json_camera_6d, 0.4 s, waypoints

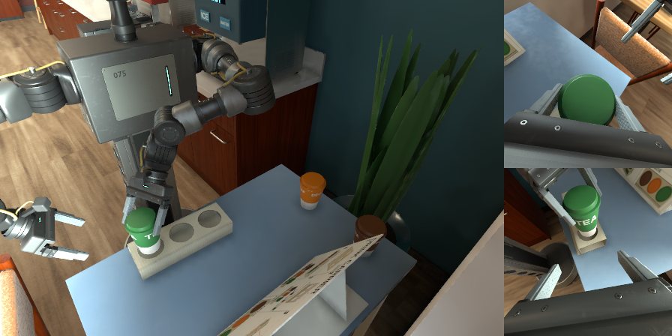R -430 175 768, 58 39 71, 45 58 -68, 105. L -296 151 819, -26 96 3, -92 -26 29, 89. Base. Camera 819, 2 -77 -64
{"right": {"position": [-0.430, 0.175, 0.768], "rotation": [0.674, -0.721, -0.160, 0.454, 0.575, -0.681], "gripper": 0.105}, "left": {"position": [-0.296, 0.151, 0.819], "rotation": [-0.287, -0.046, -0.957, -0.922, -0.259, 0.289], "gripper": 0.089}, "base": [0.000, 0.000, 0.000]}

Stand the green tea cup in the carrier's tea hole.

{"right": {"position": [-0.430, 0.175, 0.768], "rotation": [0.674, -0.721, -0.160, 0.454, 0.575, -0.681], "gripper": 0.105}, "left": {"position": [-0.298, 0.166, 0.840], "rotation": [-0.286, -0.047, -0.957, -0.922, -0.259, 0.289], "gripper": 0.087}, "base": [0.000, 0.000, 0.000]}
